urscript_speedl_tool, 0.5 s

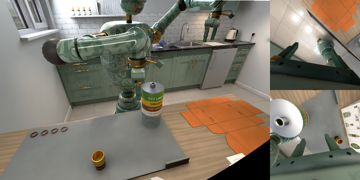R 8 280 449, 1 100 1, 1 1 -100, 66. L 497 134 884, 0 100 0, -76 0 -64, 110. Base. Camera 1366, -1 51 86, 100 2 0

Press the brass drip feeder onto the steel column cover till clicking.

speedl(in_tool([-0.146, 0.147, 0.095, -0.01, -0.01, 0.02]), a=5) # right
rq_move(103) # right
speedl(in_tool([0.000, 0.000, 0.000, 0.00, 0.00, 0.00]), a=5) # left
rq_move(0) # left
set_base([0.000, 0.000, 0.000])
